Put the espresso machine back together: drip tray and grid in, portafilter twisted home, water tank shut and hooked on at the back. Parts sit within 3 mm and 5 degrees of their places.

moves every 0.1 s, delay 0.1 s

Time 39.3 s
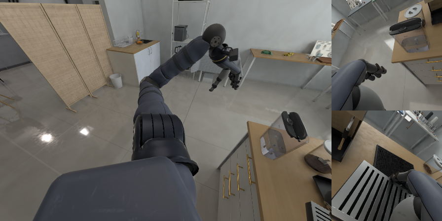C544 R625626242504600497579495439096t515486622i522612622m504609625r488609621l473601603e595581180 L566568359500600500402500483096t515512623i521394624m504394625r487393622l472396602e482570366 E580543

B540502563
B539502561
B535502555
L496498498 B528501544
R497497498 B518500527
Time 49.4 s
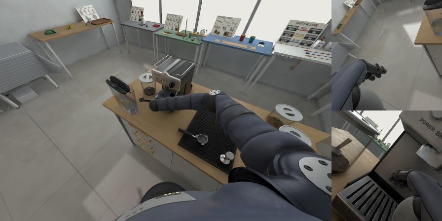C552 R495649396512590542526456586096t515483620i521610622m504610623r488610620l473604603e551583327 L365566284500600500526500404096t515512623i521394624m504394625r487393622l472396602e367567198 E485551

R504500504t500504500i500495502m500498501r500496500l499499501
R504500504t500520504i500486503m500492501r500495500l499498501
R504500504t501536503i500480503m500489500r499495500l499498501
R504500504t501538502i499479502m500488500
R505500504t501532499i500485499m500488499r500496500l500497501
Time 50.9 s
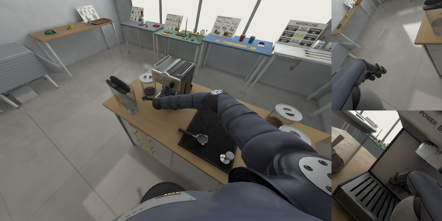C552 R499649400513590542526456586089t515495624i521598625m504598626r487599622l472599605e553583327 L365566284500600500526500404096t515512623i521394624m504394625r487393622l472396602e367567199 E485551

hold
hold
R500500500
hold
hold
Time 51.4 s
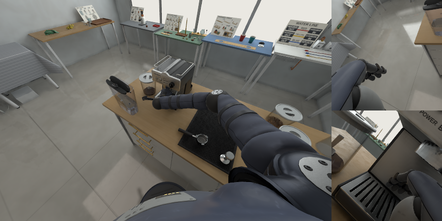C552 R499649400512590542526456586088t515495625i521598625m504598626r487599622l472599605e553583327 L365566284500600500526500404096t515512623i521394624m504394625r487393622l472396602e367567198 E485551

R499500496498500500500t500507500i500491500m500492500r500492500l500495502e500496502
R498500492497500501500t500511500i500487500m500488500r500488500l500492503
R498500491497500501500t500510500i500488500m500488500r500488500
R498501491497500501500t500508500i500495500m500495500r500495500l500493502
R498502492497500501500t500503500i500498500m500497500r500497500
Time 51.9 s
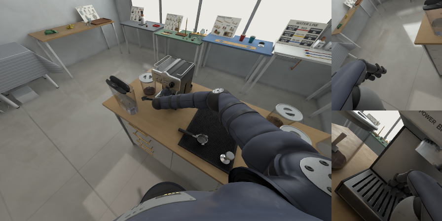C552 R498649397512592538526460588065t515506625i521585625m504586626r487587622l472591608e554581327 L365565284500600500526500404096t515512623i521394624m504394625r487393622l472396602e367567198 E485551

R498503494t500502500
R499504497499500500500t500503500i500497500m500498500
R499505499499500500500t500501500i501500500m500500499
R500506500t500504499i500497500m500499499
R500506500t500499500i500501500m500501500
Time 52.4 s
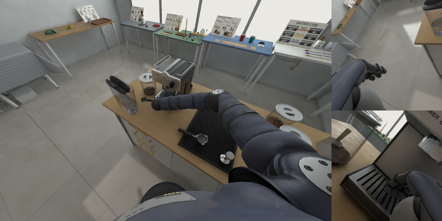C552 R497651395511593536526463589059t515510625i521583625m504584625r487585622l472588609e554582327 L365565284500600500526500404096t515512623i521394624m504394625r487393622l472396602e367567198 E485551

R501504499t500499500
R501503498
R501503498
R501502498m500499500
Rm500498500
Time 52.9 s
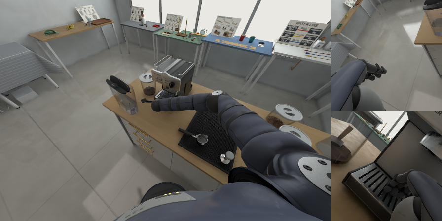C552 R497652394511593536526462589061t515510625i521584625m504587625r487585622l472588609e554583327 L365565284500600500526500404096t515512623i521394624m504394625r487393622l472396602e367567199 E485551

Rm500497500
Rm500496500
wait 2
R501504499m499495500
R501505499
R501506499
R501506498m499494500
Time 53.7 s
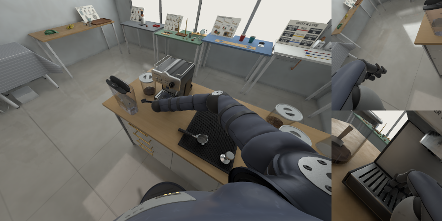C552 R497653394511592537526462589061t515510625i521584625m504587625r487585622l472588609e554583327 L365565284500600500526500404096t515512623i521394624m504394625r487393622l472396602e367567199 E485551

R501506497
Rm500492500
R502505498
Rm500491500
Rm500490500
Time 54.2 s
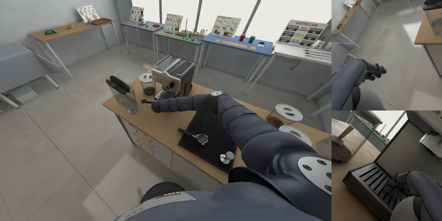C552 R497653393511592537526461588062t515510625i521585625m504588625r487585622l472588609e554584327 L365565284500600500526500404096t515512623i521394624m504394625r487393622l472396602e367567199 E485551

Rm500489500
hold
Rm500489499
Rm500489499
R501506498m500488499
R501506497
R501506496
Rm499488499
R500506497
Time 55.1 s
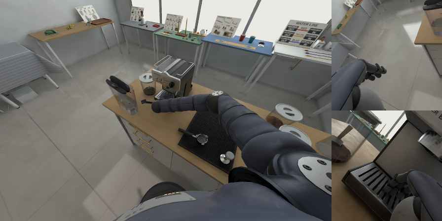C552 R498653393511592538526461588061t515510625i521584625m504586626r487585622l472588609e554584327 L365565284500600500526500404096t515512623i521394624m504394625r487393622l472396602e367567199 E485551

Rm499487498
hold
hold
Rm501489499
hold
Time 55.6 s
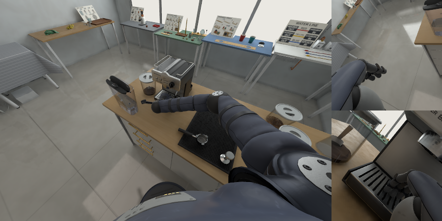C552 R498652393511592538526461588059t515510625i521584625m504583624r487585622l472588609e554584327 L365565284500600500526500404096t515512623i521394624m504394625r487393622l472396602e367567199 E485551

hold
R500505499m501491500 Lt500492501i500508501m500508500r500509500l500506503
R500503500499500500500 Lt500489501i500512501m500512500r500512500l500509505
R500500500 Lt500488501i500513501m500512500r500512500
R499497499m500493500 Lt500488500i500511500m500512500r500512500l501506503
R497492494500500500500e501493502 Lt500488500i500511500m500512500r500512500l501509503
R494489487m500499500 Lt500488500i500510500m500512500r500512500l501510502
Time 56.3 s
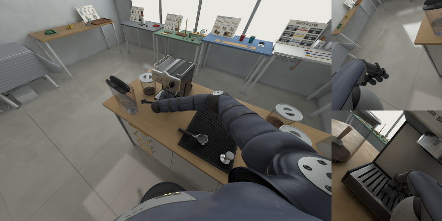C552 R498652392512592537526461588056t515510625i521584625m504577625r487585622l472588609e555583327 L365565284500600500526500404074t515498625i521410626m504408625r488408622l472405607e367567198 E485551

R488489477m500507500 Lt500488500i500511500m500512500r500512500l500512501
R483492469m500509500 Lt500498500i500501500m500501500r500505500
R480494465 Lt501486498i500507499m500503499r500505500l499506498
R482494464499500500500e490501500 Lt500497500i500504500m500504500l499498499
R492490463496500501500e501496502 Lt500497500m500505500l500502500
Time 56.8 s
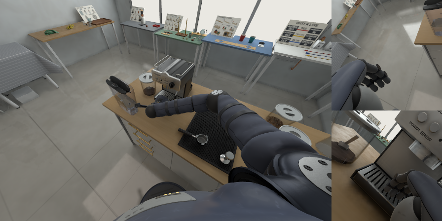C552 R490647379512592538526460588059t515510625i521584625m504583625r487585622l472588609e553583327 L365565284500600500526500404048t515484624i521421625m504420625r488422622l473421609e367567198 E485551

R505484463492499502500e515492503 Lt500498500i500502500m500501500
R523479467488498502500 Lt501484497i500509498m500503499
R537476472486497502500 Lt500501500i500500499m500501500
R543475475484497503500 Li500498501
R544475477483497503500e557477493 Li500495501
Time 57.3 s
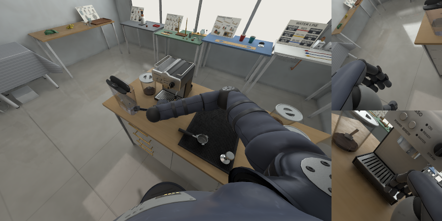C552 R497638359508597523524475594060t515510625i521584625m504584625r487585622l472588609e565578328 L365565284500600500526500404028t516471623i521431624m504426625r488425622l473423609e367567198 E485551

R545474482484496503500
R547475487484496503500
R550477493485497503500
R552478500486498502500
R552481507487498502500e547478469
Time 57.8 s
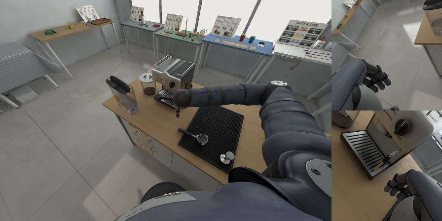C552 R521624350501600495519505598060t515510625i521584625m504584625r487585622l472588609e597566319 L365565284500600500526500404040t515481624i521426625m504426625r488425622l473423609e367567198 E485551

R551482513488497502500e539481469
R550484517490498502500e531486471
R549485519490498502500e523488476
R549485520490498502500
R549485520491498502500
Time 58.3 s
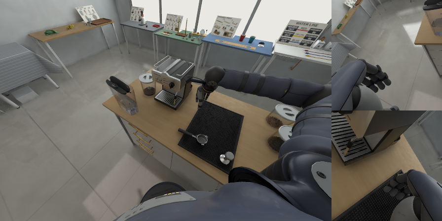C552 R549615356498596473514527595060t515510625i521584625m504584625r487585622l472588609e616558304 L365566284500600500526500404040t515481624i521426625m504426625r488425622l473423609e367567198 E485551

R549486520491498502500
R549486520491498501500
R548486519491498501500
R544487518492498501500
R534490514494499501500
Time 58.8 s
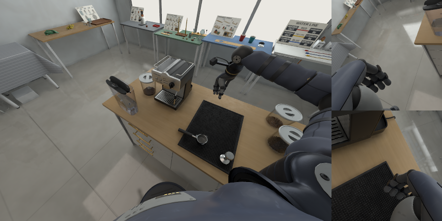C552 R576607366496590456509544589060t515510625i521584625m504584625r487585622l472588609e621555298 L365566284500600500526500404040t515481624i521426625m504426625r488425622l473423609e367567198 E485551

R523493509496499500500
R511496504498499500500
hold
hold
hold
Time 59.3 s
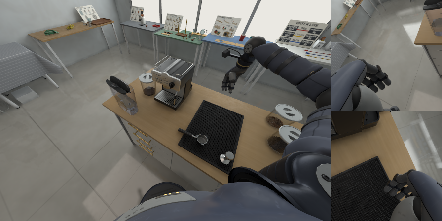C552 R587603371495586450507550586060t515510625i521584625m504584625r487585622l472588609e619554300 L365566284500600500526500404040t515481624i521426625m504426625r488425622l473423609e367567198 E485551

hold
hold
hold
L500502501
L501505503500500499500
L502509504500500497500
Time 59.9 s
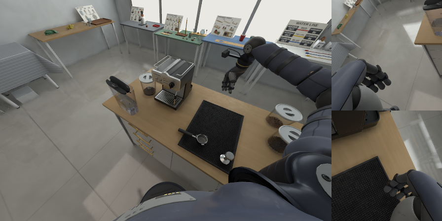C552 R587604370496587450507550586060t515510625i521584625m504584625r487585622l472588609e619554300 L365566284500600500526500404040t515481624i521426625m504426625r488425622l473423609e367567198 E485551

L504513506501500496500e501510503
Re501497500 L505517509501501496500e502515504
L507520512501501495500e502514504
L510523514501501494500e503515504
L513526515502502493500e504518505
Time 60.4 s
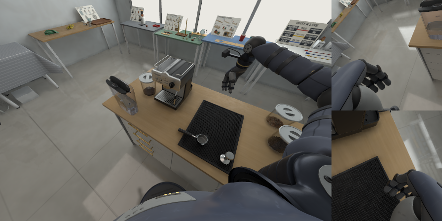C552 R587603370496587450507550586060t515510625i521584625m504584625r487585622l472588609e619554300 L368575289509600501525499403040t515481624i521426625m504426625r488425622l473423609e368572200 E485551

L517528518502503493500e504519506
L521530520502503492500e504520509
L526531522502503491500e505521511
L532532524502504490500e506523513
L537531525503506490500e507523515
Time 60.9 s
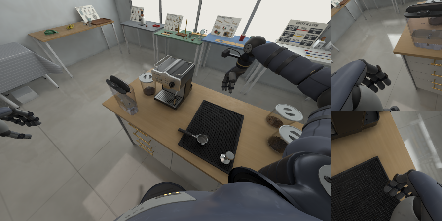C552 R587603370496587450507550586060t515510625i521584625m504584625r487585622l472588609e619554300 L381591300524597503519498402040t515481624i521426625m504426625r488425622l473423609e370582204 E485551

L543529526503507490500e508523518
L549527526503507490500e509523520
L555525526504508489500e510522522
L561523524504509489500e510520523
L565519521503510490500e510518525
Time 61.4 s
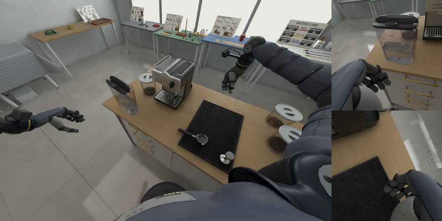C552 R587603370496587450507550586060t515510625i521584625m504584625r487585622l472588609e619554300 L408606314543590503505501400040t515481624i521426625m504426625r488425622l473423609e374594215 E485551

L568515517503511491500e511516527
L570512513504512491500e512514527
L571510509503512491500e512512528
L570507504503512492500e511509529
L568505499503512493500e511507528
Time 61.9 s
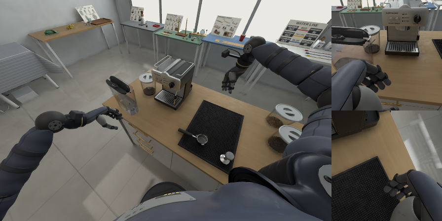C552 R587603370496587450507550586060t515510625i521584625m504584625r487585622l472588609e619554300 L447613322557582496483507402040t515481624i521426625m504426625r488425622l473423609e380602230 E485551

L565503495502512493500e512505527
L562502491502512494500e512503526
L557502487502512495500e511502525
L551502485502511496500e510500523
L545502484502510496500e509499521
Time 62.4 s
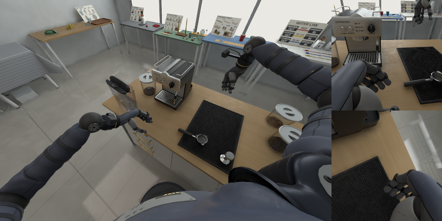C552 R587603370496587450507550586060t515510625i521584625m504584625r487585622l472588609e619554300 L481615317563576484462513409040t515481624i521426625m504426625r488425622l473423609e386604246 E485551

L539502483501510497500e508498519
L533502482501509498500e508498517
L527502484501507498500e507497514
L522502486500506498500e505498511
L516502489500505499500e505498509
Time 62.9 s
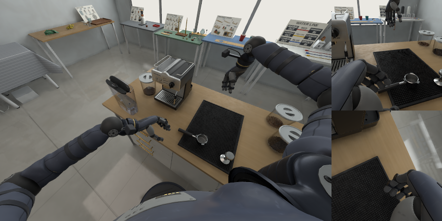C552 R587603370496587450507550586060t515510625i521584625m504584625r487585622l472588609e619554300 L500616308563574475448517416040t515481624i521426625m504426625r488425622l473423609e390603256 E485551

L511501492500503500500e503498507
L506501495500502500500
L502500498
hold
hold
L508507507
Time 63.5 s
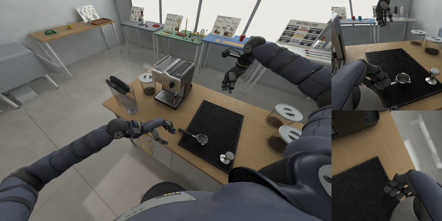C552 R587603370496587450507550586060t515510625i521584625m504584625r487585622l472588609e619554300 L504617305562573472444517419040t515481624i521426625m504426625r488425622l473423609e392602259 E485551

L517515516
L525522524
L530527529
L532529531
L532529531
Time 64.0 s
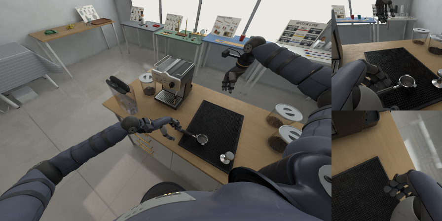C552 R587603370496587450507550586060t515510625i521584625m504584625r487585622l472588609e619554300 L513624313562573472444517419040t515481624i521426625m504426625r488425622l473423609e403607266 E485551

L531527530
L529526528
L522520521
L514513514
L506506507
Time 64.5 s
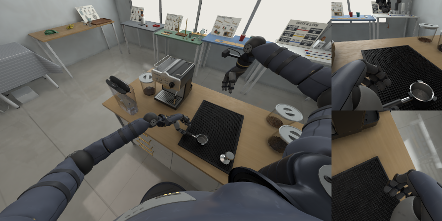C552 R587603370496587450507550586060t515510625i521584625m504584625r487585622l472588609e619554300 L530640329562573472444517419040t515481624i521426625m504426625r488425622l473423609e423610275 E485551

L501502502
hold
hold
L504509497
L508518495
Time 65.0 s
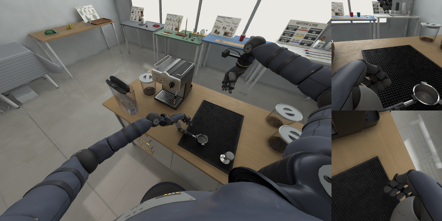C552 R587603370496587450507550586060t515510625i521584625m504584625r487585622l472588609e619554300 L532642331562573473444517419040t515481624i521426625m504426625r488425622l473423609e425610276 E485551

L510522493
L509522493e509507495
L507519495e507505496
L505515496e506505496
L505511496e505504496
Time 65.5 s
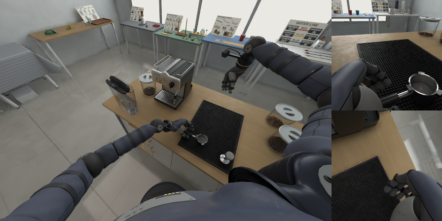C552 R587603370496587450507550586060t515510625i521584625m504584625r487585622l472588609e619554300 L536653328562573472444517419040t515481624i521426625m504426625r488425622l473423609e430614273 E485551

L504509497e504503497
L502506498e502502498
L501504498500500500500e501501499
hold
hold
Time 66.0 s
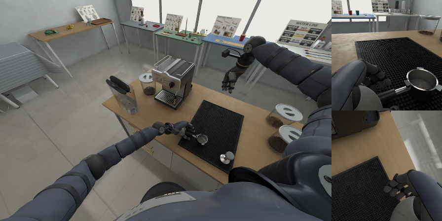C552 R587603371496587450507550586060t515510625i521584625m504584625r487585622l472588609e620554300 L538656328563573474444518419040t515481624i521426625m504426625r488425621l473423609e432615272 E485551

L500503499499500500500t501492500i500507500m500507500
Lt501482500i501507501m499509501
Lt502481499i501511499m500512498
Lt502480497i500512497m500513496
Lt503477495i499513497m501513495
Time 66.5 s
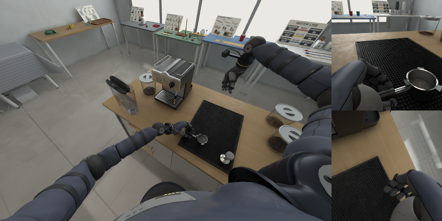C552 R587603371496587450507550586060t515510625i521584625m504584625r487585622l472588609e620554300 L538656328563573474445519419016t516466625i522434625m504436625r488425621l473423609e432615272 E485551

Lt503475492i499513496m501513494
Lt503471490i500514496m501514493
Lt502471489
Lt501471489
Li498514495
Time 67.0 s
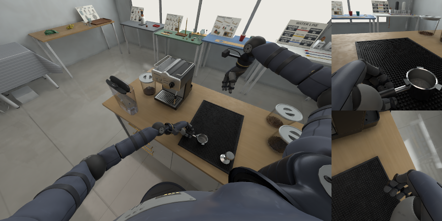C552 R587603371496587450507550586060t515510625i521584625m504584625r487585622l472588609e620554300 L538656327563573474445519419014t517465626i523435625m504437624r488425621l473423609e432615272 E485551

hold
hold
L501496499
L501490499
L501485500
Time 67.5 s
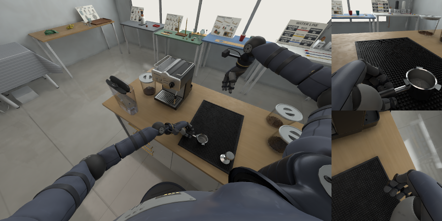C552 R587603370496587450507550586060t515510625i521584625m504584625r487585622l472588609e619554300 L538655327563573473444518419014t516465626i522435625m504438624r488425622l473423609e432615272 E485551

L500483500
L499482500
L499482500
L499484500t504471489m501511495
L500487499t505472489
